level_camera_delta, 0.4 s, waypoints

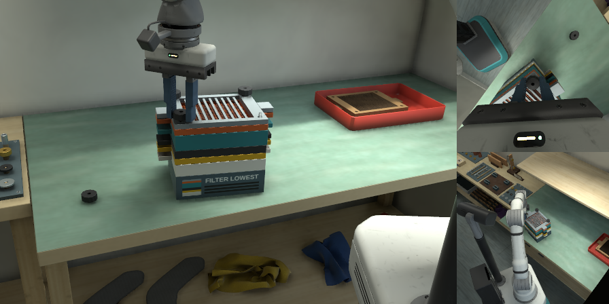R -73 328 810, 0 100 0, -92 0 38, 26. Camera 1302, 1 45 90, 100 -3 0

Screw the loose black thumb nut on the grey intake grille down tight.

R500500500501607499492
